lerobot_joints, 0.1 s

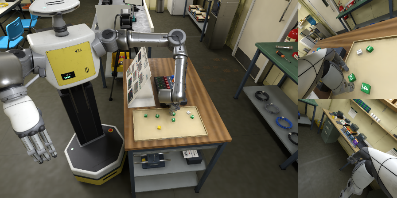R joints 79 66 -37 102 -107 98 -133, 606 -223 423, 0 0 -100, 100 0 0, 104, tips 9 -10 133, 25 112 135, 7 113 135, -11 113 131. L joints 72 74 -97 100 -109 90 -26, 484 456 35, 0 0 -100, 31 -95 0, 22, tips 14 -24 134, 16 -77 135, 7 -47 80, -11 -43 72. Torso joints 787. Base. Camera 1033 -152 899, -59 43 -69, 57 82 3
{"right_j1.pos": 79.2, "right_j2.pos": 65.8, "right_j3.pos": -36.8, "right_j4.pos": 101.7, "right_j5.pos": -106.8, "right_j6.pos": 98.4, "right_j7.pos": -132.7, "right_grip.pos": 100, "right_thumb_x.pos": 8.8, "right_thumb_y.pos": -10.0, "right_thumb_z.pos": 133.1, "right_index_x.pos": 24.9, "right_index_y.pos": 112.2, "right_index_z.pos": 134.9, "right_middle_x.pos": 6.5, "right_middle_y.pos": 112.7, "right_middle_z.pos": 135.3, "right_ring_x.pos": -11.4, "right_ring_y.pos": 113.1, "right_ring_z.pos": 131.3, "left_j1.pos": 71.7, "left_j2.pos": 73.8, "left_j3.pos": -97.3, "left_j4.pos": 100.3, "left_j5.pos": -109.2, "left_j6.pos": 90.3, "left_j7.pos": -25.8, "left_grip.pos": 21, "left_thumb_x.pos": 14.2, "left_thumb_y.pos": -23.9, "left_thumb_z.pos": 133.7, "left_index_x.pos": 16.4, "left_index_y.pos": -77.4, "left_index_z.pos": 135.4, "left_middle_x.pos": 6.9, "left_middle_y.pos": -47.2, "left_middle_z.pos": 80.0, "left_ring_x.pos": -10.8, "left_ring_y.pos": -43.4, "left_ring_z.pos": 71.5, "t1.pos": 787.3, "forward.pos": 0.0, "left.pos": 0.0, "turn_left.pos": 0.0}

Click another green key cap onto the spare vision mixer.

{"right_j1.pos": 79.2, "right_j2.pos": 65.8, "right_j3.pos": -36.8, "right_j4.pos": 101.7, "right_j5.pos": -106.8, "right_j6.pos": 98.4, "right_j7.pos": -132.7, "right_grip.pos": 100, "right_thumb_x.pos": 8.8, "right_thumb_y.pos": -9.9, "right_thumb_z.pos": 133.1, "right_index_x.pos": 24.9, "right_index_y.pos": 112.2, "right_index_z.pos": 134.9, "right_middle_x.pos": 6.5, "right_middle_y.pos": 112.7, "right_middle_z.pos": 135.4, "right_ring_x.pos": -11.4, "right_ring_y.pos": 113.0, "right_ring_z.pos": 131.4, "left_j1.pos": 70.9, "left_j2.pos": 72.9, "left_j3.pos": -97.5, "left_j4.pos": 99.5, "left_j5.pos": -109.8, "left_j6.pos": 89.6, "left_j7.pos": -25.6, "left_grip.pos": 17, "left_thumb_x.pos": 15.1, "left_thumb_y.pos": -27.1, "left_thumb_z.pos": 133.7, "left_index_x.pos": 16.4, "left_index_y.pos": -72.4, "left_index_z.pos": 135.4, "left_middle_x.pos": 6.9, "left_middle_y.pos": -47.3, "left_middle_z.pos": 80.2, "left_ring_x.pos": -10.8, "left_ring_y.pos": -43.4, "left_ring_z.pos": 71.2, "t1.pos": 787.3, "forward.pos": 0.0, "left.pos": 0.1, "turn_left.pos": 0.0}
